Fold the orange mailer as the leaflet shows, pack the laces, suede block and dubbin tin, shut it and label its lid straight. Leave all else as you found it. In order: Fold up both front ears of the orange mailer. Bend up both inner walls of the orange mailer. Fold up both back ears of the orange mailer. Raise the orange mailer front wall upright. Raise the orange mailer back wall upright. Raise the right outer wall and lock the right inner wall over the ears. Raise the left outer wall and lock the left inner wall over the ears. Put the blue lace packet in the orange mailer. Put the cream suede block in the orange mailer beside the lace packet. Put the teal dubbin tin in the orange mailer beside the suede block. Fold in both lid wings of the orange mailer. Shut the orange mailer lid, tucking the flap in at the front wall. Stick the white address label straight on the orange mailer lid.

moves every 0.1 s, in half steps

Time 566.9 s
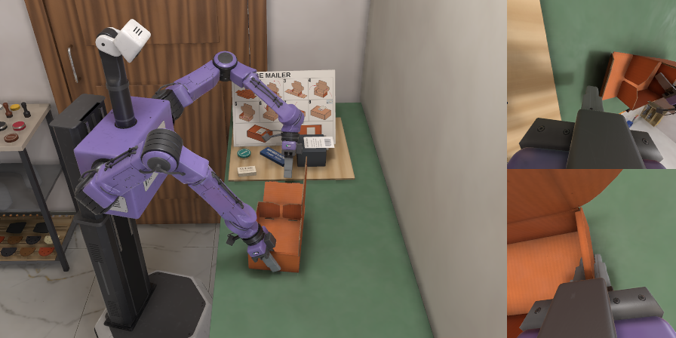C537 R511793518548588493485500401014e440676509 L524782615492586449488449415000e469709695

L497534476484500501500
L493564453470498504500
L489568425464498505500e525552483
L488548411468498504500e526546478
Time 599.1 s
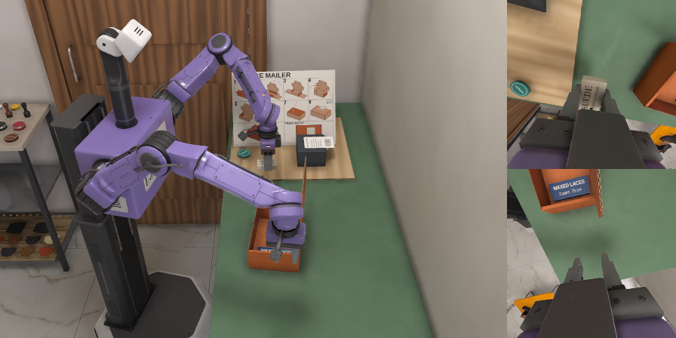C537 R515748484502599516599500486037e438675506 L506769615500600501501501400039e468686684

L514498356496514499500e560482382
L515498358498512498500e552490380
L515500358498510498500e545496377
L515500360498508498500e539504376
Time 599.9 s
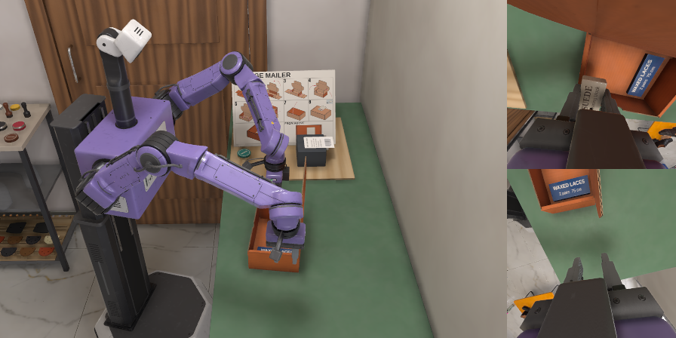C537 R515748484502599516599500486037e438675506 L511768567499600501490501401039e482686643

L514510367498506498500e504542379
L513516379498506498500e499546390
L508526417
L506530456
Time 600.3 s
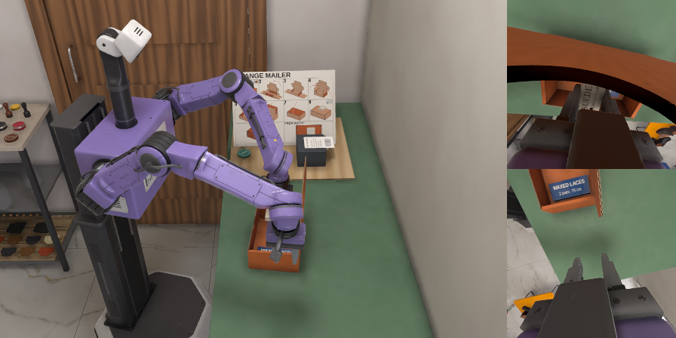C537 R515748484502599516599500486037e438675506 L512770549499600501487501401039e482692624

L504524487
hold
L502504502
hold
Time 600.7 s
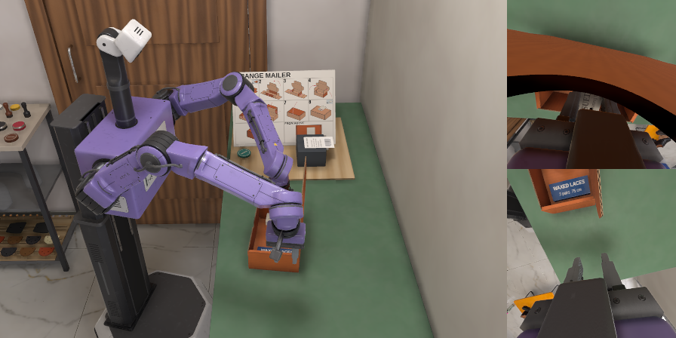C537 R515748484502599516599500486037e438675506 L513774548500600500487500401039e482694622

hold
L500526500
L498556500
L498588500e512544489
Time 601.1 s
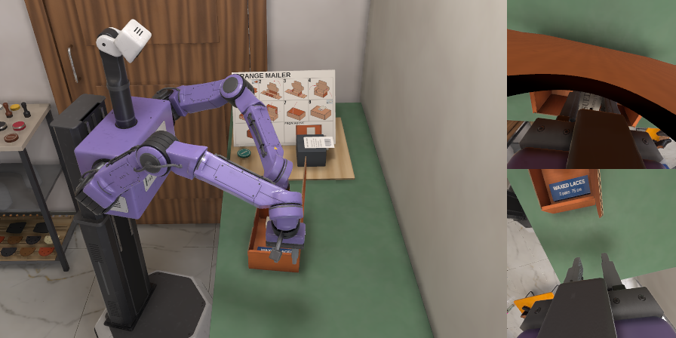C537 R515748484502599516599500486037e438675506 L513779548500600500487500401039e482696621

L500602500
L500596500
L500578500
L498548500
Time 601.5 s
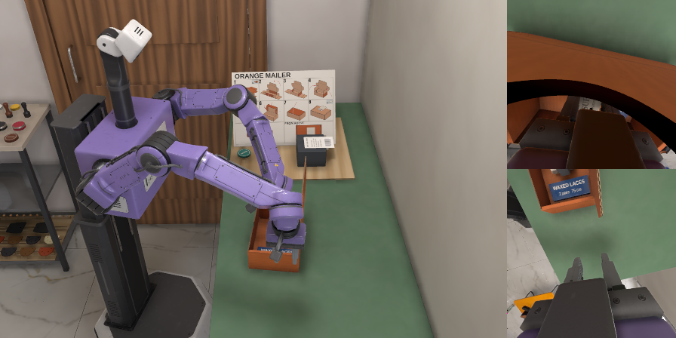C537 R515748484502599516599500486037e438675506 L513794548500600500487500401039e484704619

L498524500
hold
L500502502500502500513
L500498502
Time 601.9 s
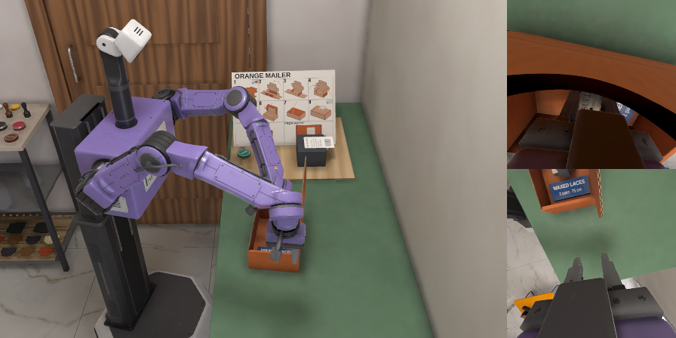C537 R515748484502599516599500486037e438675506 L513796548500600500486500401039e484705618

L500492502
L500472500
L500446500e496472511
L500412500e493458518
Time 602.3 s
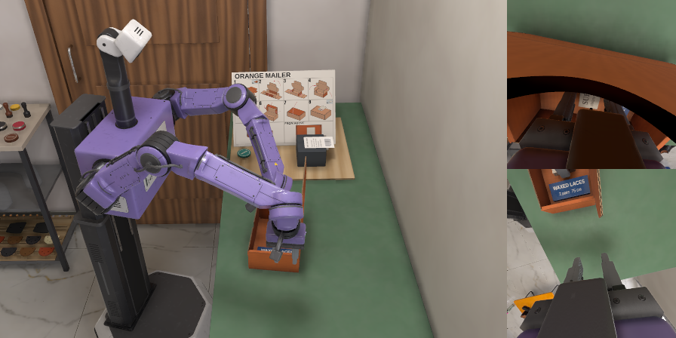C537 R515748484502599516599500486037e439675506 L513790548500600500486500401052e484703619

L499386504e491444524
L491382526500504500500e491434545
L482398554500510500500e492432571
L473432591500516500500e495440599
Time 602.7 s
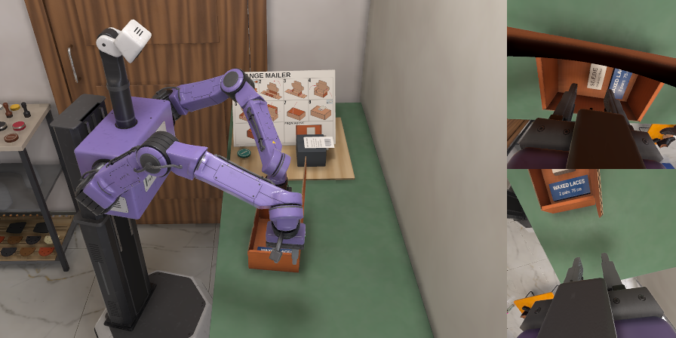C537 R515748483502599517599501486037e439675506 L511772553501600500483500401052e483693626

L464464617500522502500e496452621
L459486633500526502500e494466634
L456498639500526502500e488476637
L457500641502526502500e481486638
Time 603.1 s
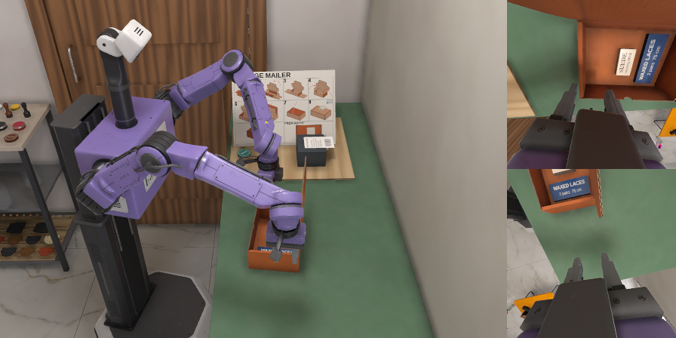C537 R515748484502599517599501486037e439675506 L505769574501600499470499405052e482686647

L457502641502526502500e473496640
L457500641502528502500e463508640
L459502641502528502504e455518642
L459502643502528502500e443530644
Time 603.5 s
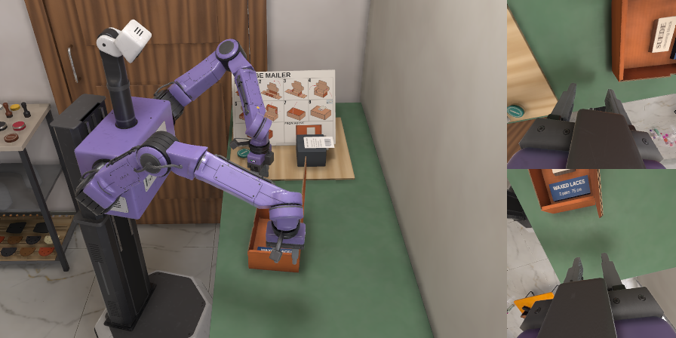C537 R515748484502599517599501486037e439675506 L499769597500600499455500410056e476686670

L461502642502526502505e432542642
L463502644502526502500e420558642
L465504644502526500504
L465504644500528502500
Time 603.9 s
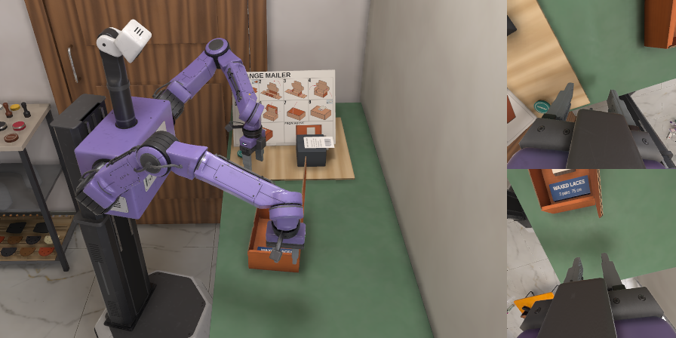C537 R515748484502599517599501486037e439675506 L493769621501600499443500418065e464695694

L465504642500528502505
L465504640502528502500
L466506639502528502504e372702564
L466506637502528502500e368698532
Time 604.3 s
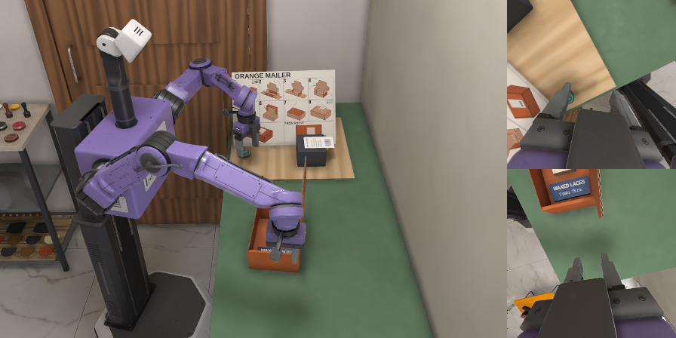C537 R515748484502599517599501486037e439675506 L488769644500600498431499428074e443722712

L468510639502526502503e367668506
L471526630504524499500e372624491
L474546615504520501500e381584487
L481572581504514501500e407560482
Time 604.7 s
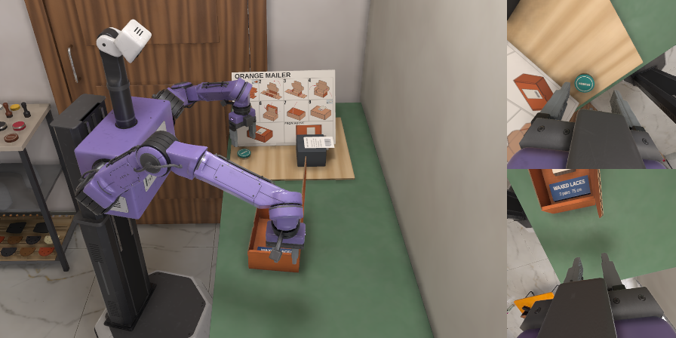C537 R515748484502599517599501486037e439675506 L484772662501600498422499437077e422746712

L489588547
L494580520
L497560505
L498532500
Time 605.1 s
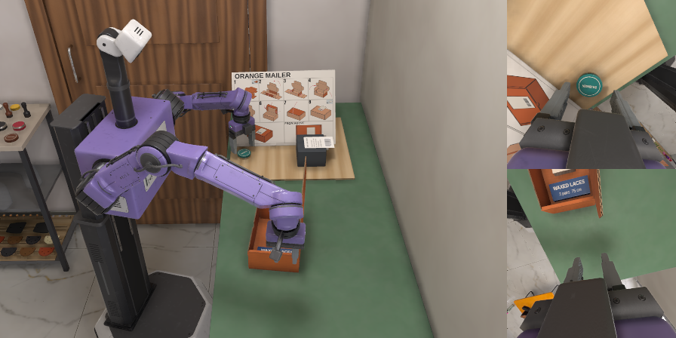C537 R515748484502599516599500486037e438675506 L482785667500600499420500439077e413754709

hold
hold
hold
hold
L500508502
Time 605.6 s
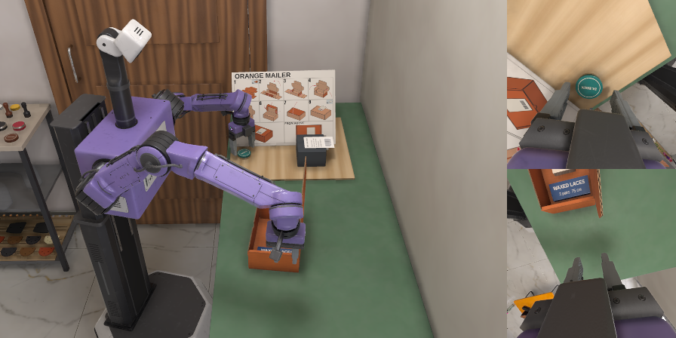C537 R515748484502599516599500486037e438675506 L482787667500600500420500439077e412755708

L500516502
L499526504
L501532504e487508494
L501532504e485506497
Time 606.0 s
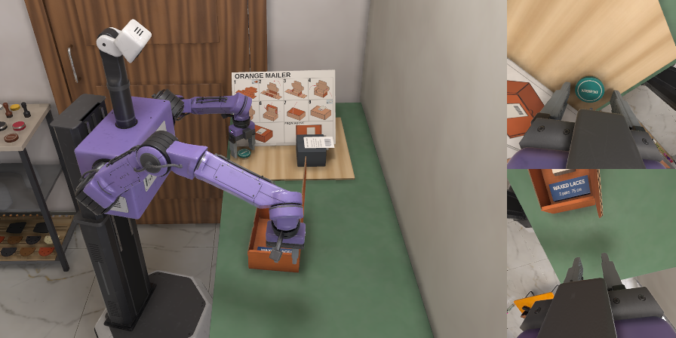C537 R515748484502599516599500486037e438675506 L482791668500600500420500439077e411757707

L500528502e491506496
L500518502
L500510500
L500504500
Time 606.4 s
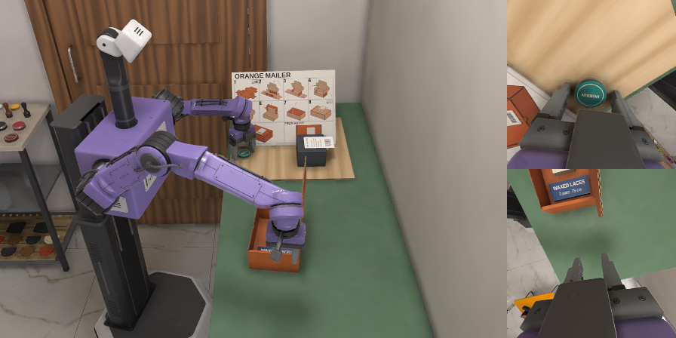C537 R515748484502599516599500486037e438675506 L482794668500600500420500440077e410758706

hold
hold
L500500500500500500472
hold
hold
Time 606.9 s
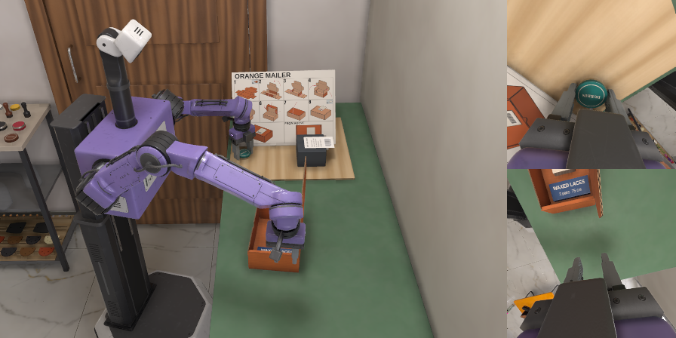C537 R515748484502599516599500486037e438675506 L482794668500600500420500440054e410758706

hold
hold
L500500500500500500493
L500500500500500500504
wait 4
L498478500
L500452500
L500416498e526446529
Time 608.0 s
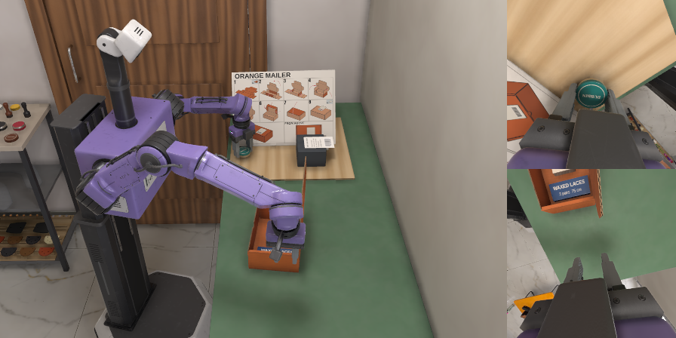C537 R515748484502599516599500486037e438675506 L482790668500600500420500439054e410756707

L502392491500502500500e542432535
L507388464500508500500
L513402434500516500500
L519434402500522500500
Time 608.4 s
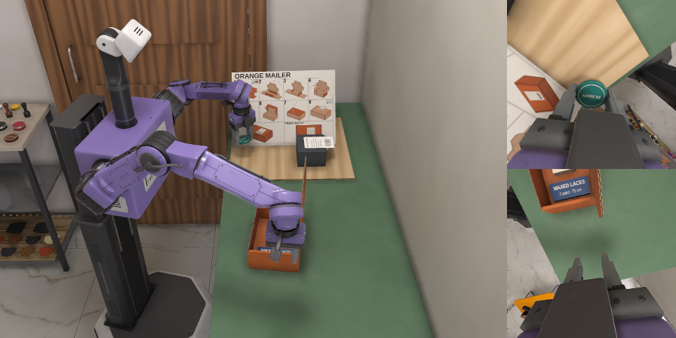C537 R515748484502599516599500486037e439675506 L484773662500600500417500444054e420744713

L523464381500526500500
L523484369500528500500
L524492367498530500500
L526494366498530500500
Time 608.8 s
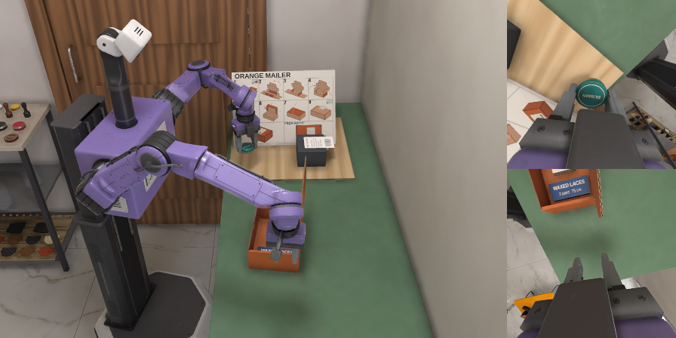C537 R515748484502599516599500486037e438675506 L488769641499600501409500458054e441724713

L528496366498530498500
L530496364498530498500
L530496364498530498500e607394391
L530496362496530499500e599422380
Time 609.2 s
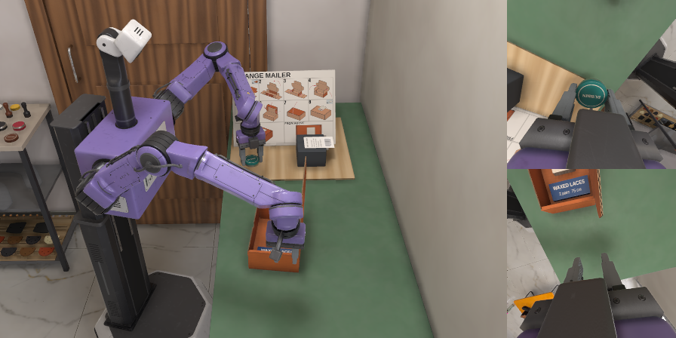C537 R515748484502599516599500486037e438675506 L492769619500600502404500473054e461700698

L532496363496530499500e588446379
L536498364496530499500e579462376
L541500366498530498500e571478374
L547500368498528498500e563490373
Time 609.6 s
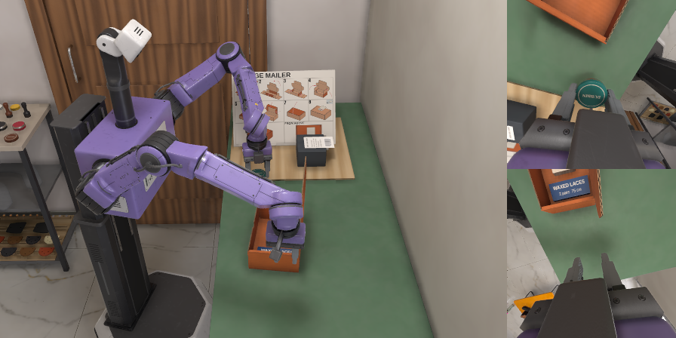C537 R515748484502599516599500486037e438675506 L497768600499600501401500488054e475692678

L552500369498528498500e555502375
L556500373498526498500e545510379
L559502374498526498500e539520376
L558510380498524498500
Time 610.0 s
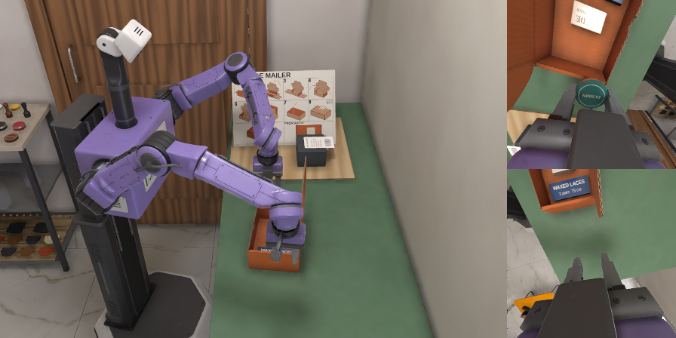C537 R515748484502599516599500486037e438675506 L505768579499600501400499503054e484693657

L552518392498522498500
L536526426498516498500
L521530461
L512522487
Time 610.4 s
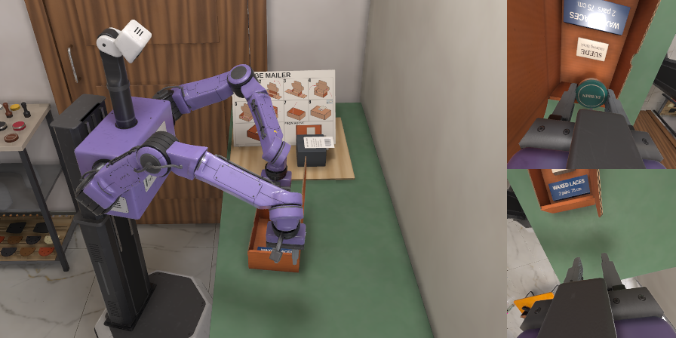C537 R515748483502599516599500486037e438675506 L512773564499600500401499513054e487697642

hold
L502504502
hold
hold
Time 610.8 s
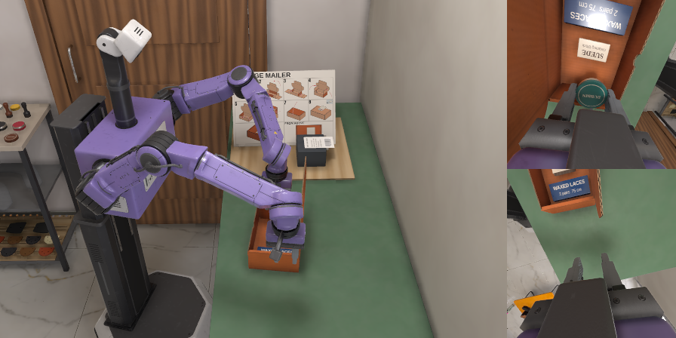C537 R515748484502599516599500486037e438675506 L512774564500600500401500513054e487698642

hold
hold
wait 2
L500526500
L500556500e509530494
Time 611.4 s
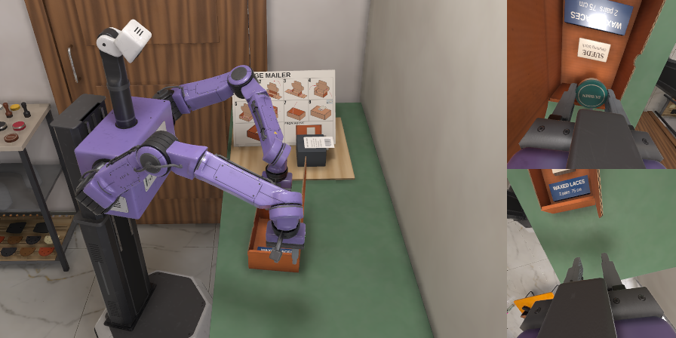C537 R515748484502599516599500486037e438675506 L512774564500600500401500513054e487698642

L500588500e514548487
L500602500e514556489
L500596500e511550486
L500578500e508540488
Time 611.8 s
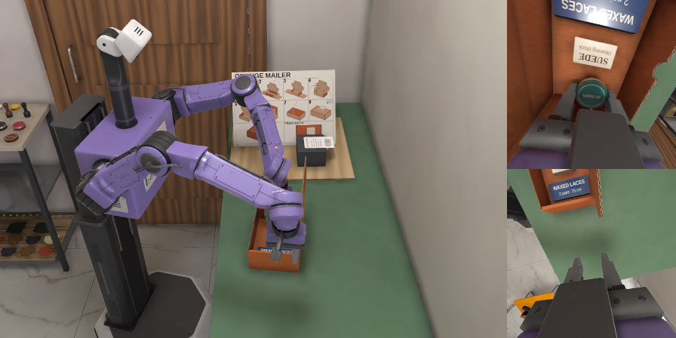C537 R515748484502599516599500486037e438675506 L512788564499600500401499513054e489706640

L500548500e505526493
L498524500
L498508500
L500502500500500500513
